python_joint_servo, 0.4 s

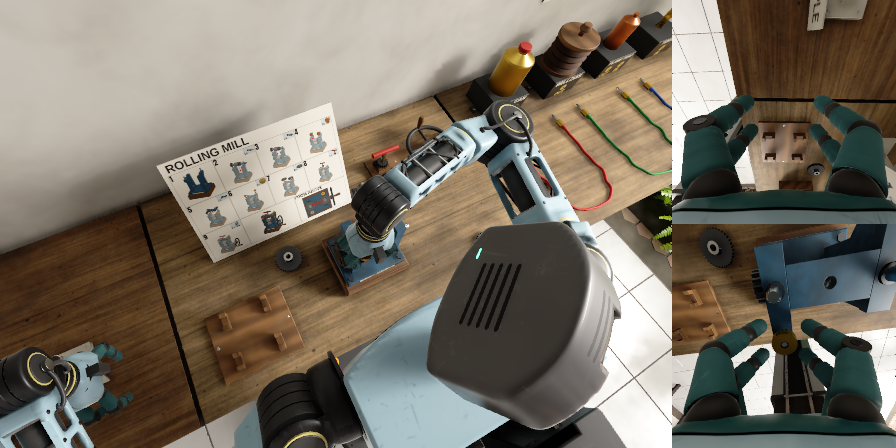R joints 92 17 -78 123 99 -100 -155, 281 5 231, 0 0 -100, -14 -99 0, 34, tips 19 -25 131, 19 25 131, -19 25 131, -19 -25 131. L joints -48 60 71 115 -101 115 -3, 268 534 201, 0 0 -100, 100 1 0, 61, tips 19 39 131, 19 -39 131, -19 -39 131, -19 39 131. Torso joints 713. Base. Camera 104 183 915, 35 -21 -91, -44 -90 4
right.servo_j([1.603, 0.301, -1.354, 2.151, 1.722, -1.744, -2.705])
right.gripper.move(0.034)
right.move_thumb(0.019, -0.025, 0.131)
right.move_index(0.019, 0.025, 0.131)
right.move_middle(-0.019, 0.025, 0.131)
right.move_ring(-0.019, -0.025, 0.131)
left.servo_j([-0.831, 1.043, 1.242, 2.015, -1.762, 2.012, -0.055])
left.gripper.move(0.061)
left.move_thumb(0.019, 0.039, 0.131)
left.move_index(0.019, -0.039, 0.131)
left.move_middle(-0.019, -0.039, 0.131)
left.move_ring(-0.019, 0.039, 0.131)
torso.move(0.713)
base.move(0.000, 0.000, 0.000)

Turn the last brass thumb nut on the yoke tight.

right.servo_j([1.575, 0.294, -1.329, 2.146, 1.774, -1.757, -2.855])
left.gripper.move(0.062)
left.move_middle(-0.019, -0.038, 0.130)
